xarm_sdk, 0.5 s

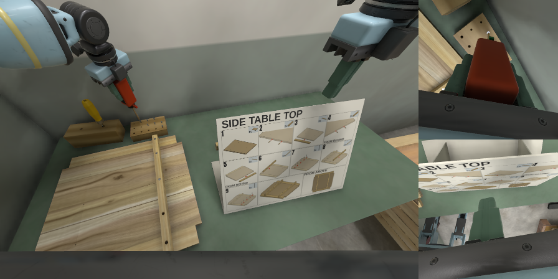R 464 -246 343, 1 0 -100, 34 -94 1, 0. L 662 296 211, 18 5 -98, 86 -50 13, 42. Base. Head 0 50. Camera 192 0 515, 64 0 -77, 0 -100 0
right.set_servo_cartesian([463.5, -245.8, 343.5, 179.7, -0.5, 20.2])
right.set_gripper_position(0)
left.set_servo_cartesian([661.7, 296.1, 211.0, 172.5, -7.5, 60.6])
left.set_gripper_position(323)
base.move(0.0, 0.0, 0.0)
head.move(-0.1, 50.0)

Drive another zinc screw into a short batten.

right.set_servo_cartesian([462.9, -246.2, 344.1, 179.7, -0.5, 20.2])
right.set_gripper_position(3)
left.set_servo_cartesian([661.3, 295.4, 249.8, 172.4, -7.7, 60.7])
left.set_gripper_position(246)
base.move(0.0, 0.1, 0.0)
head.move(0.0, 50.0)
